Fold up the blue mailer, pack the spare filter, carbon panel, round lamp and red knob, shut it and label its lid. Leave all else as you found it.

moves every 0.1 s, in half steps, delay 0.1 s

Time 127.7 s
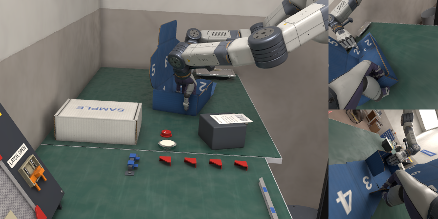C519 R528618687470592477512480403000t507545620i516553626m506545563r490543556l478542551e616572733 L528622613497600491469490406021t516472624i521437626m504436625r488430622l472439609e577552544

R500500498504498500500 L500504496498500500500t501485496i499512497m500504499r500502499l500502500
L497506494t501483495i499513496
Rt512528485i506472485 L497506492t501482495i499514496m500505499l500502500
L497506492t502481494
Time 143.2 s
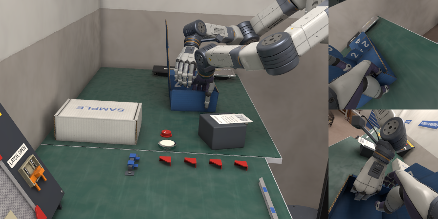C519 R530604630499599487475487404052t515513624i521580625m504580625r488581621l472583609e595569713 L546623623499599490495490401009t516468624i521446626m504444625r488444621l473448609e583554536

hold
Lt500495499
Lt500496499
Lt500497499
L502498500
Lt500498499
hold
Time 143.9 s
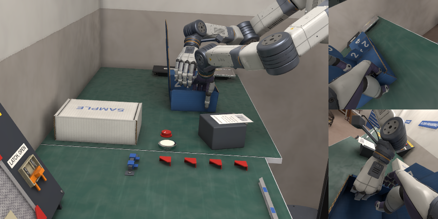C519 R530604630499599487475487404052t515513624i521580625m504580625r488581621l472583609e595569714 L547623623499599490495490401009t516468624i521446626m504444625r488444621l473448609e583554536

Lt500497499
Lt500495499
R500502500500498500500 Lt500493498i500504499m500501499
R500510498500494500500
R499518494500492500500 Lt500494499
R500520496 Lt500495499
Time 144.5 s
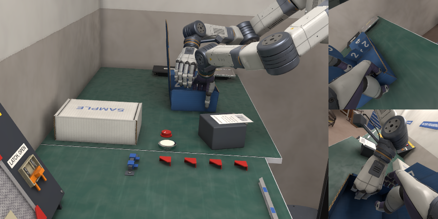C519 R530606630499599487478487403052t515513624i521580625m504580625r488581621l472583609e594569713 L547623623499599490495490401007t516467624i521445626m504445624r488444621l473448609e583554536

R500520498
R500522502 Lt500496499
R500528504502500500500 L500502500t500497500i500504499m500499501
R500532504
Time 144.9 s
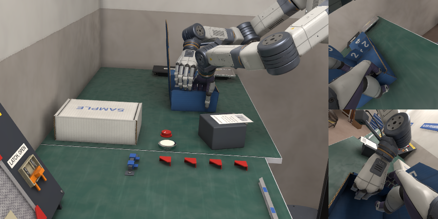C519 R530607629498599485479485403052t515513624i521580625m504579623r488581621l472583609e595570712 L547623623499599490495490401008t515467625i521445626m504445625r488444621l473448609e583554536

R500536504 L498504500t500498500
Rm499502503
Rm499502504
Ri500501501m499503505 Li500503499
